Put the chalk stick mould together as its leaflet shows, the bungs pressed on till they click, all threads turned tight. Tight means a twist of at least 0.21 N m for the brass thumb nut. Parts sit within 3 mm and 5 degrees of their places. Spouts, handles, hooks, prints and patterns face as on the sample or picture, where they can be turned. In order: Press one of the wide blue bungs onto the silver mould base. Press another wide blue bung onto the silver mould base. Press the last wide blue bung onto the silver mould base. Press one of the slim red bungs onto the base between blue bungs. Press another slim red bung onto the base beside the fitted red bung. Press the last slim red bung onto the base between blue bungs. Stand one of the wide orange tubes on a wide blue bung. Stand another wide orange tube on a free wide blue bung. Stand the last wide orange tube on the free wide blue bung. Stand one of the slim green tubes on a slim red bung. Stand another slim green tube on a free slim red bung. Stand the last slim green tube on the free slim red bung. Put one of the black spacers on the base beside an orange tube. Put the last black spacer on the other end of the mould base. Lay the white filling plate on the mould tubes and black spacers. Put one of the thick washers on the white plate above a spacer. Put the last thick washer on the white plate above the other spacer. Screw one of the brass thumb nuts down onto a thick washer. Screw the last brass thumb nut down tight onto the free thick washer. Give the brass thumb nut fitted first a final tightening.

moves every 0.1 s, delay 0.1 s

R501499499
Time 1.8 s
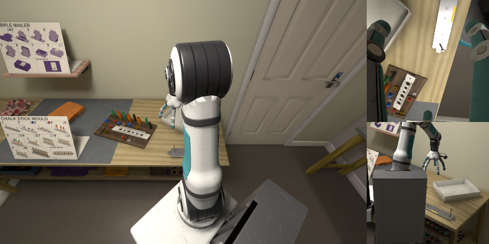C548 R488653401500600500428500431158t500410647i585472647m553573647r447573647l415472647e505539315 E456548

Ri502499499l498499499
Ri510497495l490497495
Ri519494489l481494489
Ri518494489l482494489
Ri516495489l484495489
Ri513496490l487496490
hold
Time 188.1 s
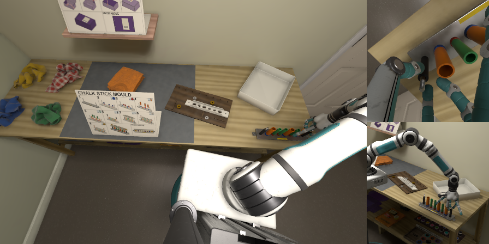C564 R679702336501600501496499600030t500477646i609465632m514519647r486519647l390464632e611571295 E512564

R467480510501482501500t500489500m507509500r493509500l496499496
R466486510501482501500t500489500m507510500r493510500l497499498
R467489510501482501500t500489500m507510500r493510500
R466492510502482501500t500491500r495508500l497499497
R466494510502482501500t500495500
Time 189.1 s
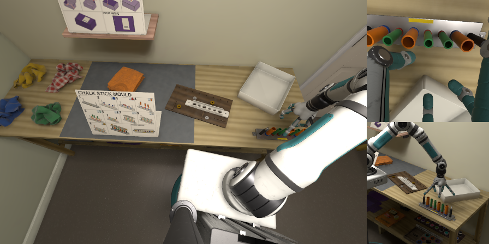C564 R647692348498600505437495578069t500457647i613463629m525534647r475535647l387464629e595556297 E512564

R467500510502482502500
R467501510501481502500
R467501510501482502500
R467501511501482501500
R467502510501482501500
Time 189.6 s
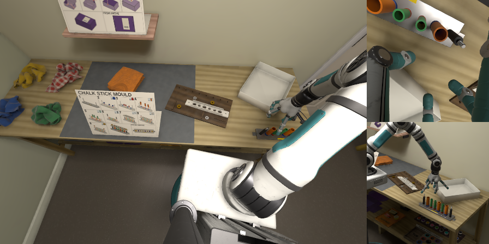C564 R629692353493600505415491552070t500457647i613463629m525535647r475535647l387464629e588553300 E512564

R467502510501482502500
R467503510500482502500
R468503510500482502500
R468504510500482502500
R467504510501482502500
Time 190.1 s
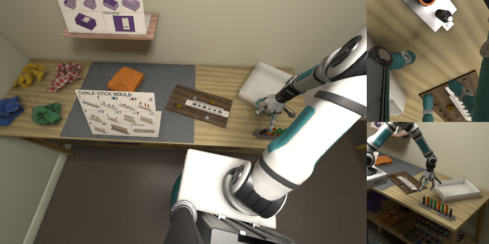C564 R610694360489599502402489517070t500457647i613463629m525535647r475535647l387464629e581553305 E512564

R467504511501482502500
R468504511500482502500
R468505510500482502500
R467505510500482502500
R467505510500482502500
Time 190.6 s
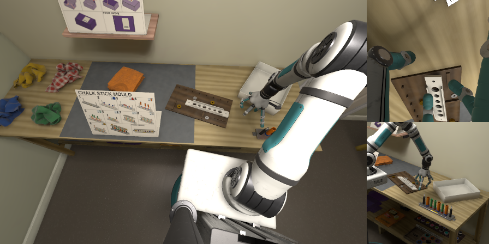C564 R594697365486599498402486487070t500457647i613463629m525535647r475535647l387464629e575554310 E512564

R468505510500482501500
R468506510500482501500
R467506511499482502500
R467507511499482502500
R468507510500482502500
